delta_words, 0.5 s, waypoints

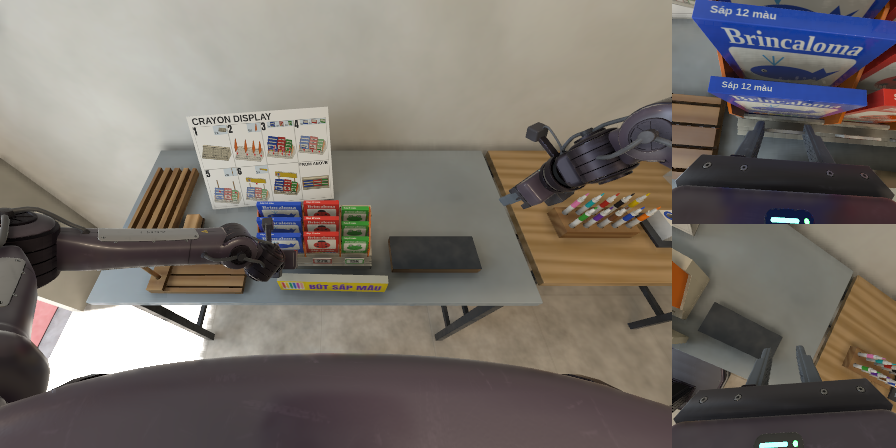R 398 484 386, 0 92 38, 83 -22 52, 34. L -155 715 342, 0 88 47, 100 0 0, 54. Base. Head 0 57. Camera 775, 0 84 54, 100 0 0

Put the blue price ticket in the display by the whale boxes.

R down 1 away 1 tipaway 0 L down 12 tipaway 0 close 5 B500500500
